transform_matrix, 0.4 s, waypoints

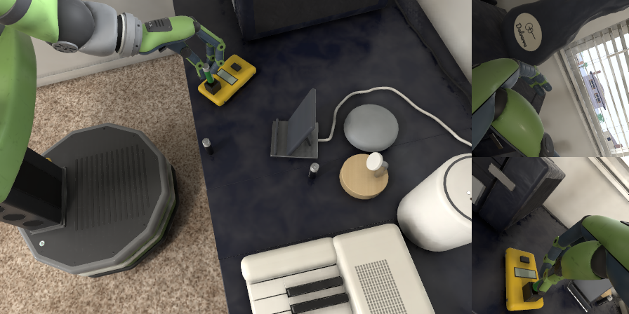R 588 -125 942, 32 -9 -95, 94 17 30, 7, tips 15 32 147, 23 51 143, 6 56 144. L 593 126 1196, 53 -85 8, -84 -51 18, 118, tips 15 27 141, 23 -110 144, 6 -110 144. Camera 619 -559 1446, -2 42 -91, 97 -20 -11
right matrix: -0.138 0.939 0.315 0.588 0.981 0.173 -0.085 -0.125 -0.134 0.298 -0.945 0.942; gripper: 0.007; thumb: 0.015 0.032 0.147; index: 0.023 0.051 0.143; middle: 0.006 0.056 0.144
left matrix: 0.112 -0.842 0.527 0.593 0.163 -0.508 -0.846 0.126 0.980 0.181 0.081 1.196; gripper: 0.118; thumb: 0.015 0.027 0.141; index: 0.023 -0.110 0.144; middle: 0.006 -0.110 0.144

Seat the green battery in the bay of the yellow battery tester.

right matrix: -0.138 0.939 0.316 0.588 0.981 0.173 -0.085 -0.125 -0.135 0.299 -0.945 0.949; gripper: 0.000; thumb: 0.016 0.039 0.146; index: 0.022 0.049 0.142; middle: 0.006 0.050 0.141
left matrix: 0.111 -0.842 0.527 0.593 0.163 -0.508 -0.846 0.126 0.980 0.180 0.081 1.196
